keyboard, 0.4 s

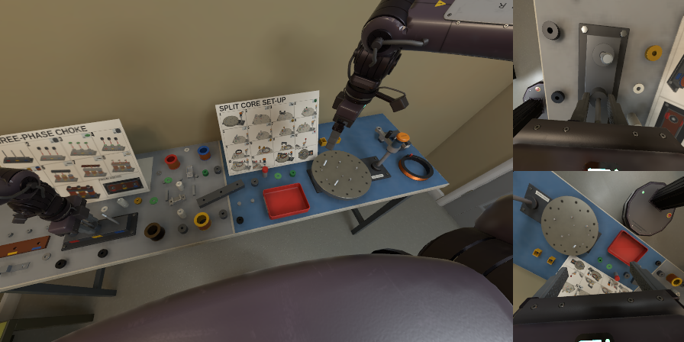R 244 396 409, 0 100 0, -61 0 -79, 110. L -572 651 221, 0 100 0, -23 0 97, 31. Base. Camera 710, 0 82 57, 100 0 0

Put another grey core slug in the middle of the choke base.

L> z15
